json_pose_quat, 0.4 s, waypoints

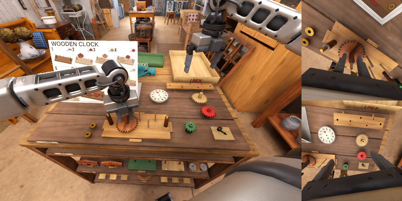R 426 -377 231, 0 0 -100, -12 -99 0, 110. L 416 -47 79, 0 0 -100, -9 -100 0, 32. Base. Head -23 45. Camera 115 -32 463, 65 -27 -71, -39 -92 0
{"right": {"position": [0.426, -0.377, 0.231], "rotation": [0.001, -0.998, 0.060, 0.000], "gripper": 0.110}, "left": {"position": [0.416, -0.047, 0.079], "rotation": [0.000, -0.999, 0.045, -0.001], "gripper": 0.032}, "base": [0.000, 0.000, 0.000], "head": [-0.397, 0.785]}

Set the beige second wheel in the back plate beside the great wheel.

{"right": {"position": [0.426, -0.423, 0.158], "rotation": [0.000, -0.979, 0.206, -0.001], "gripper": 0.066}, "left": {"position": [0.410, -0.043, 0.115], "rotation": [0.000, -0.999, 0.043, -0.001]}, "head": [-0.394, 0.785]}
